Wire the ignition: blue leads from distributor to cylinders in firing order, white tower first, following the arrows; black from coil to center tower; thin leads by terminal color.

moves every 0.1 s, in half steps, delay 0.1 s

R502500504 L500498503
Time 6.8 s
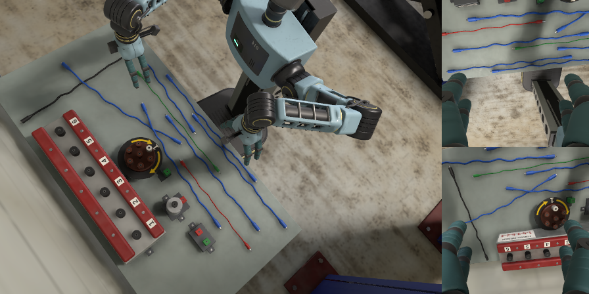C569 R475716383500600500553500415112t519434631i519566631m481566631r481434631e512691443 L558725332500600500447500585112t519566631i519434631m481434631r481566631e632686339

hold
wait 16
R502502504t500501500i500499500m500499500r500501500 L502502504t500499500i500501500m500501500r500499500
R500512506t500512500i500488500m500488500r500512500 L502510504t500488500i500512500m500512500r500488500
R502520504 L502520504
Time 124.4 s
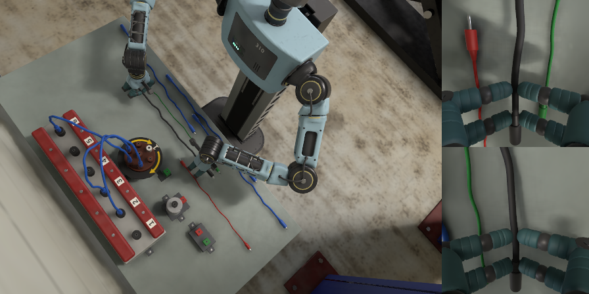C569 R473809411500600500423500436003t519491609i519509609m481510609r481490608e481739486 L540808333500600500575500566004t519509609i519489609m481490608r481511609e613743311

hold
R503494497495502496500 L501488496503496503500
R504488493491504492500 L499474492506492505500
R506476487480510483500e499482517 L496454483512486510500
R508466481471514478500e499476526 L494436476514480514500
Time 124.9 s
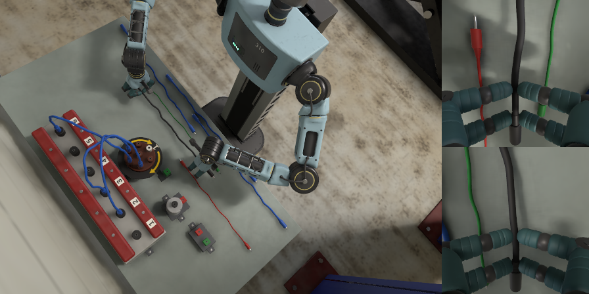C569 R473808410503600497423500437003t519491609i519509609m481510609r481490608e481739486 L540805333498600502574500568004t519509609i519489609m481490608r481511609e613742311

R509460474465516473500 L490422471519476518500
R509456471461516472500 L488416467519474521500
R510454469458516473500 L488414464520474522500t500495497i500508495m500507495r500492495
R508454468458518473500 L487416463519474524500t500494496i500510494m500509494r500491494
R508454468456518474500 L484416463518474525500t500493495i500511493m500510493r500490493
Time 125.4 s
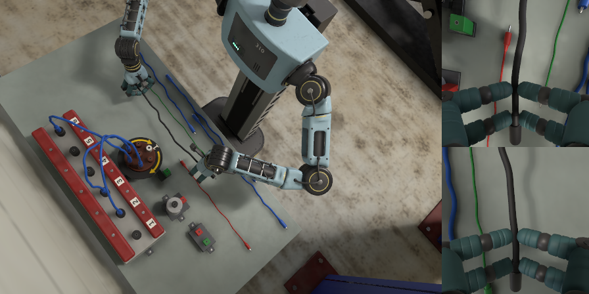C569 R475800404518594472416500445003t519491609i519509609m481510608r481490608e482734492 L537790327485598513562500579004t519509609i519489609m481490608r481511609e620736308

R508454468456518474500 L482418462518474525500t500494496i500510494m500509494r500491494
R510452466455518476500 L480420462517474527500i500508494m500507495r500492495
R509450464457518477500 L476424460517476527500t500495497i500507496m500506496r500493496
R508450462455518478500 L471428457515476528500t500496497r500494496e524472496
R509450461455518478500 L465434455514476530500
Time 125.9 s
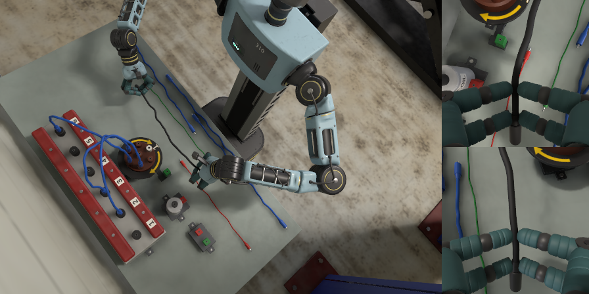C569 R477791397528578444410500456003t519491609i519510609m481510608r481490608e484731498 L532775319465592519548499588004t519509609i519490609m481490608r481511609e627731307

R510450459454520480500 L456442453513474529500
R510450456453520482500 L449452449511474530500
R510448454454522483500 L440464447511476530500
R511448449453522484500 L435474446510476532500t500494496i500508494m500507495r500492495
R512446445455524486500 L442482451510476532500t500493495i500509493m500509494r500491493
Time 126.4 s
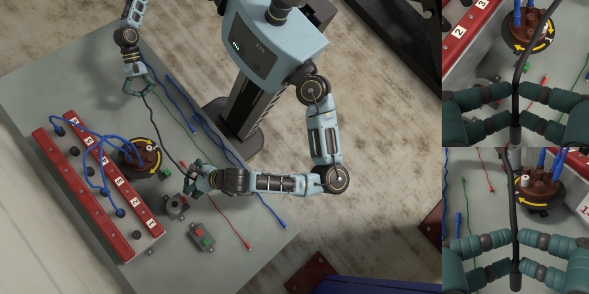C569 R479780387527554420405501468003t519491609i519510609m481510608r481490608e486730502 L522764310445581520533499595004t519510609i519490609m481490608r481511609e628728307

R515448442455526488500 L451488459507474532500i500511492m500510493r500490493
R514446436456530490500 L464490465507474532500t500492494i500512491m500511492r500488492
R516448430457532493500 L475492471504474532500t500491493i500513489m500512490r500487490
R518448422460536495500 L482492475504474532500i500514489m500513490
R519450414464538496500 L490492478503474531500
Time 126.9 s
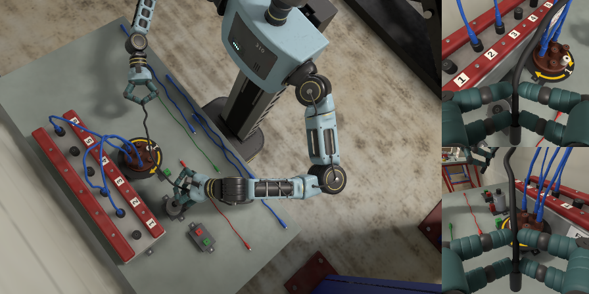C569 R481770375514526404401501486003t519491609i519510609m481510608r481490608e490738501 L513762302427567513516499599003t519509609i519490609m481490608r481510609e628731308

R520450410467542499500e457506430 L493494481502474533500t500492494i500512491m500511491r500489491
R519454409472544500500 L496494483502474533500t500495497i500508495m500507495r500493495
R516460415479548503500 L500496484500474531500t500496497i500506496m500506496r500494496
R513468419486550504500 L503496487500474531500
R512474427492552504500 L505496491499476533500m500506496
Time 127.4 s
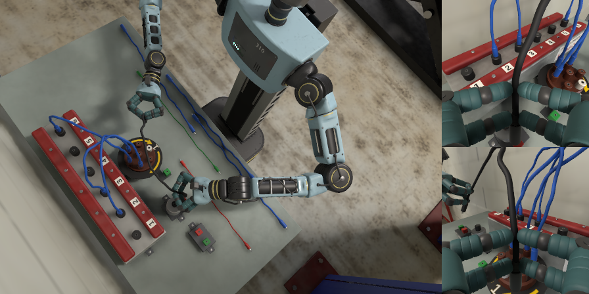C569 R483760357485506401401502515003t519491609i519510609m481510608r481490608e484742488 L511760297413550499499499600004t519510609i519490609m481490609r481511609e634732310

R511480431495552503500e511562390 L504496493496476533500
R508484437497552503500 L502498494496476533500
R505486441499552502500 L502500494494476532500t500495497i500507495r500493495
R498492449500554503500 L501504493494476532500t500494496i500509494m500508494r500492494
R492500454502554501500 L502508491493476533500t500493495i500510493m500509493r500490493
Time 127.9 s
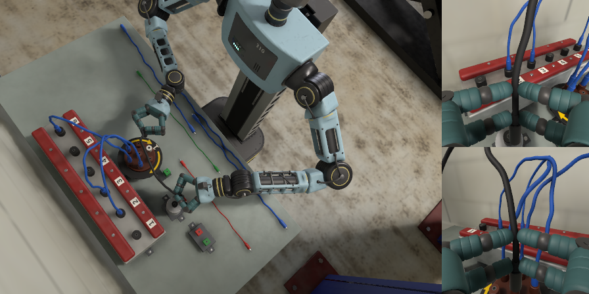C569 R483757344452502412412501548003t519491609i519509609m481510608r481490608e486753467 L511760295406531484483499599004t519509609i519490609m481490609r481511609e638738315

R485514459502554501500 L502514488490476534500i500511492m500511492r500489492
R481528461500550500500 L502522488490478534500t500492494i500512490m500512491r500488491
R480544468500540500500 L498532490490480531500t500491493i500514489m500513490r500487489
R482552475499528502500 L495538493491484526500
R487542484499516502500 L494530498493490518500
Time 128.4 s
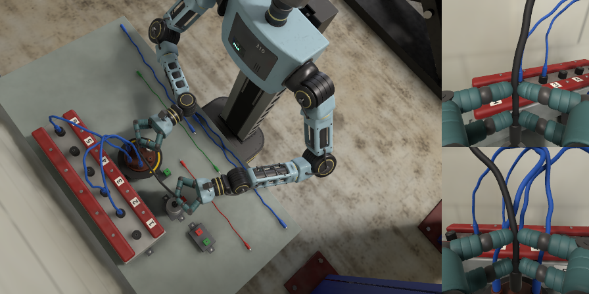C569 R479762336427503432432500573003t519491609i519509609m481510608r481490608e496761448 L511763292405508470470499595003t519509609i519490609m481490608r481510609e637758330

R494526492500508500500 L496518502t500492494i500512491m500511492r500489491
Lt500495497i500508495m500507495r500492495
Rt500507495i500490492m500490493r500509493 L500500503499498502500t500496497i500506496m500505496r500494496
R500498503t500505497i500494495m500494496r500506496
hold
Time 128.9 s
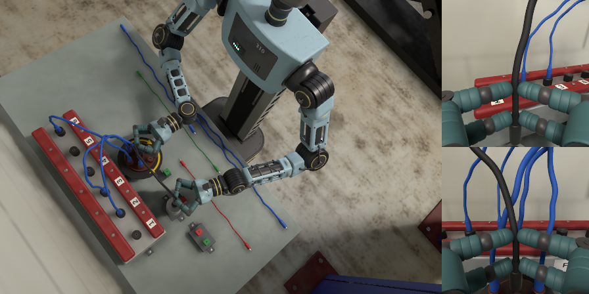C569 R478766334423503436436500577003t519491609i519510609m481510609r481490608e500763443 L510766292406502466466500594004t519509609i519490609m481490608r481511609e634764338

hold
Rr500506496
hold
hold
L499498504
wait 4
R499512502 L503508503499500502500
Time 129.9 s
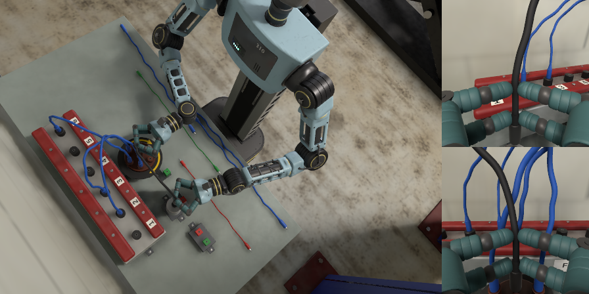C569 R478766334423503436436500577003t519491609i519510609m481511609r481490608e500763443 L510766292406502466466500594004t519509609i519490609m481490608r481511609e633765338

R497524500e501498496 L505518504
R497530500e501498496 L505524504
R499526502 L503524503
R500524503 L502522504
R500522503 L500522503
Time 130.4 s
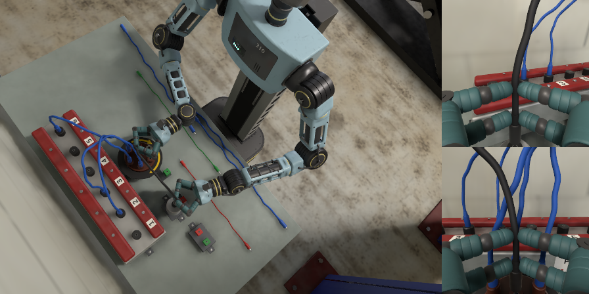C569 R477771334423502436436500577003t519491609i519510609m481511609r481490608e500763443 L510770292406501466466500594004t519509609i519490609m481490608r481511609e633765339

R500522503 L500522503
R499522502 L499522502
R497526500i500492494m500492494r500507495 L498524499
R496532499t500506495i500490493m500490493r500509494 L497528497t500495497i500508495m500508495r500492495
R494534498t500507495i500489492m500489492r500510493 L495532496t500494496i500509494m500509494r500491494
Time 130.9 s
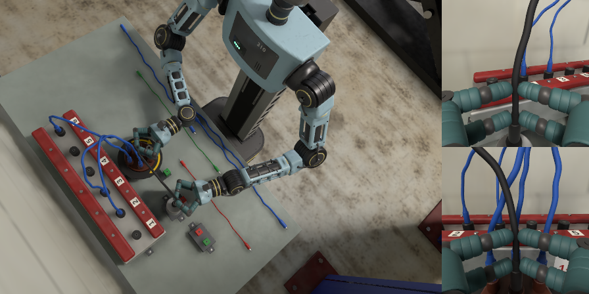C569 R477773334423502436436500577003t519491609i519510609m481511609r481490608e501763443 L511773292406500466466500594004t519509609i519490609m481489609r481511609e632766340

R494538498t500508494i500488491m500488491r500511492 L494536495t500493495i500511492m500510493r500490492
R493530496i500487490m500486490r500512491 Lt500492494i500512491m500512491r500489491
Rt500509493i500486489m500486489r500513490 Lt500491493i500513490m500513490r500488490
R494520498 L494516495503500500500i500514489r500487490
R496510499 L497504497
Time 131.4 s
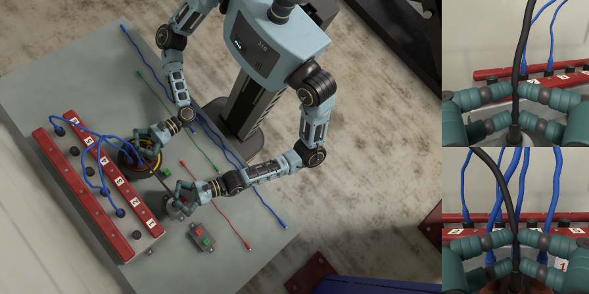C569 R477775334423502436436500577003t519491609i519510609m481511609r481490608e501763442 L511774292406500466466501594003t519509609i519490609m481490608r481510609e631766340

R497502500 L498496499
R497496500 L500490500
R499496502 L500490500
hold
R497502503 L500496503t500493495i500510493m500509493r500491493
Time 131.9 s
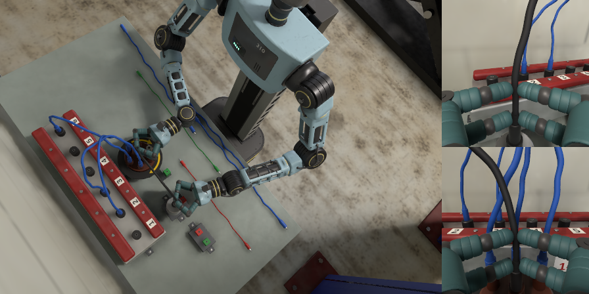C569 R477774334423503436436500577003t519491609i519510609m481511609r481491608e501764443 L510774292406501466466499594003t519509608i519490609m481490608r481510609e633766340

R497506503 L500502503i500511492m500510493r500490492
R497508503 Lt500492494i500512491m500512491r500488491
Lt500491493i500514489m500513490r500487489
L499502502
Lt500493496i500510493m500509494r500491493
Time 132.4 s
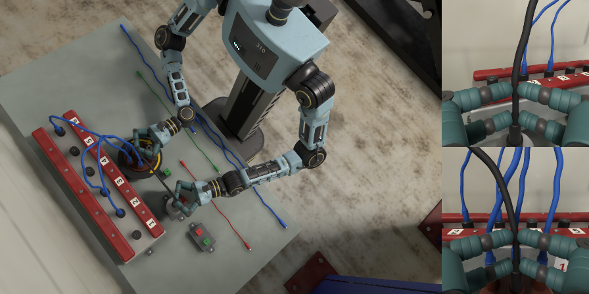C569 R477774334423503436436500577003t519491609i519510609m481511609r481491608e501763443 L511774292406500466466499594003t519509608i519490609m481490608r481510609e632766340

Lt500496497i500506496m500506496r500494496
hold
Ri500487489r500512491 L499502502t500496497m500506496r500494496
Rt500505495i500491492m500491493r500508494 Lt500499498i500503497m500503497r500497497
Rt500497499i500501498m500500498r500499499 Lt500504500i500497499m500497500r500503499
Rt500492500i500507500m500506500r500492501 Lt500508500i500493500m500493500r500507500
Rt500491501i500509501m500507501r500491501 Lt500508501i500492501m500493501r500507501
Ri500509501m500507501r500491501 Li500494501m500493501r500506501
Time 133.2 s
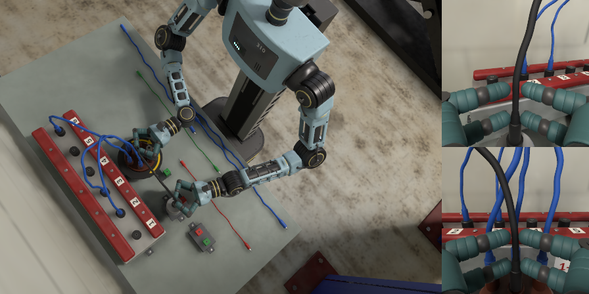C569 R477775334423503436436500577010t519486608i519513608m481514608r481487608e501763443 L510774292406501466466499594012t519515609i519486608m481486608r481514609e632766340

Ri500504501 Lm500497500r500503500
Ri500501500m500502500r500499500 Li500499500m500499500r500501500
R505498504t500501500m500499500
R509500508t500501500m500499500 L508498506500500497500
R520500514r500501500e499502504 L514500509502502494500
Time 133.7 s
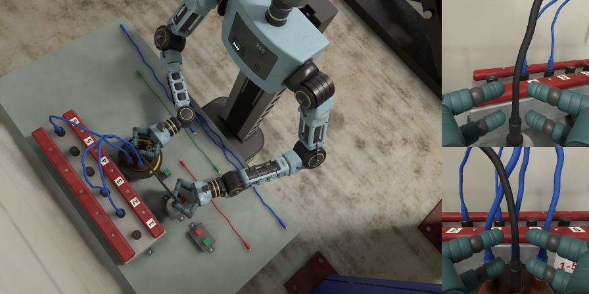C569 R477775334423503436436500577020t519482609i519518609m481519609r481481609e501764443 L510774292406501466466499594020t519518609i519482609m481482609r481518609e632766340

R541492526e503506513 L523500519504508485500
R564482535e509510518 L530498530508512478500
R585464542500500503500e515514520 L528500539507518472500
R587450546502498504500e513512522 L523502545508522468500
R547466552504490514500e486500545 L514502548508526468500
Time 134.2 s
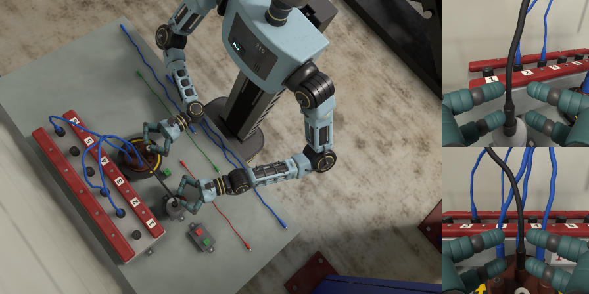C569 R487772339424502436436499576020t519482609i519518609m481518609r481482609e502765446 L515775296405513473472499596020t519518609i519482609m481482609r481518609e639761336

R495492559509480523500e454484574 L509502549506528468500
R446524567514474533500e431464599 L505502551506528468500
R419546573520470532500e423450608 L502504551503528469500
R404558581524468530500e427436613 L501504552503528469500
R400566586529468527500e436428611 L502504551503528469500e473406433
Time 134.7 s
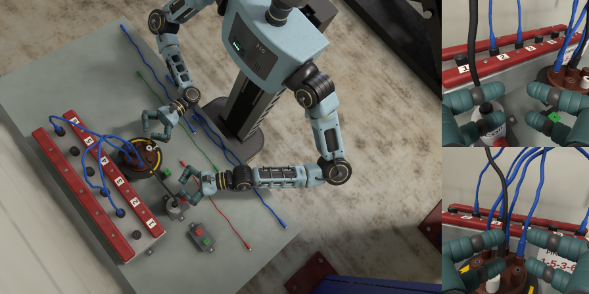C569 R484773350434496425427482566020t519482609i519518609m481518609r481482609e495762460 L515776306406534491490500599020t519518609i519482609m481482609r481518609e642744320

R401566594535470521500e446422609 L502504551501528467500
R403566601537474518500e457420602 L501504552500528469500
R406562607539476512500 L501506558498530467500
R411558613542476509500 L499506564497530469500
R417554618546478507500 L499508570497530469500
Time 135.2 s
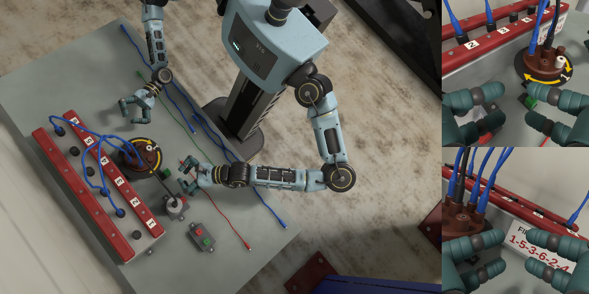C569 R465786368449507414420459544020t519482609i519518609m481518609r481482609e484747480 L515777316415553507508500600020t519518609i519482609m481482609r481518609e637730310

R424548622547480506500 L499510572496530471500
R435542625549480504500 L501512574494530469500
R443538627548482501500 L503514575493530468500
R452532629550482500500 L504518576492528470500
R459528630550484500500 L504520579490528468500
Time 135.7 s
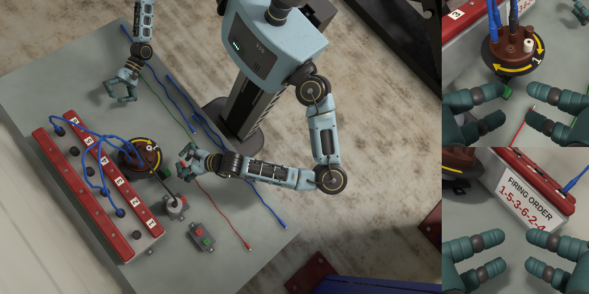C569 R452796392461533414417447517020t519482609i519518609m481518609r481482609e483731497 L516780331431569520528499596020t519518609i519482609m481482609r481518609e630731308

R469522631551484498500 L505522582489526470500e436518496
R478518630552486497500 L508524585489526470500
R486514629551486495500 L509526586486526470500
R493512630551486495500 L509528586485526472500
R503508628550484493500 L509530583483526470500
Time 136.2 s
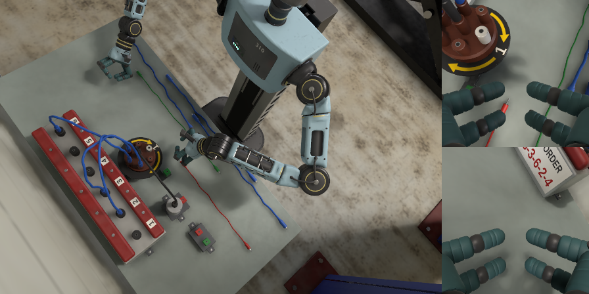C569 R446801418470561427416447490020t519482609i519518609m481518609r481482609e487717508 L517786347450583525544499590020t519518609i519482609m481482609r481518609e618735308

R510504625550484493500 L510530581483524470500
R518500622549484491500 L511530577482524472500
R524498621549484491500 L511530574481524473500
R531496619550484490500 L511530571481526473500
R535494618551484488500 L510530569479526475500
